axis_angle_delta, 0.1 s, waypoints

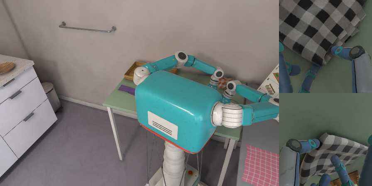R 377 -105 35, -24 26 -94, -61 71 35, 32, tips 0 -23 123, 96 0 108, 0 22 123, -96 0 108. L 437 0 37, -35 6 -94, -74 59 32, 32, tips 0 23 123, 96 0 109, 0 -23 123, -96 0 109. Base. Camera -735 -468 1095, 55 55 -62, 65 -75 -9

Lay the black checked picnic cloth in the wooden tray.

right position: 1.3 -0.8 0.7; rotation: 0.19 -0.98 -0.05 0.7; gripper: 3.1; thumb: 0.0 0.0 0.0; index: -0.1 0.0 0.0; middle: 0.0 0.1 0.0; ring: 0.1 0.0 0.0
left position: 1.3 -0.8 0.7; rotation: -0.18 -0.98 -0.11 0.5; gripper: 3.3; index: 0.0 0.0 0.0; middle: 0.0 -0.1 0.0; ring: 0.0 0.0 0.0
base: -0.1 0.0 0.0
